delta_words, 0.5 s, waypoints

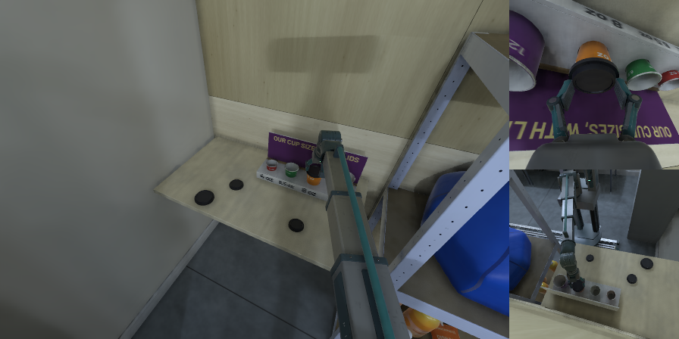R 284 664 787, 3 93 37, -100 -1 10, 68. Camera 784, 0 65 76, 100 0 0

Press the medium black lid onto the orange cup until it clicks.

R right 0 tipaway 0 open 23
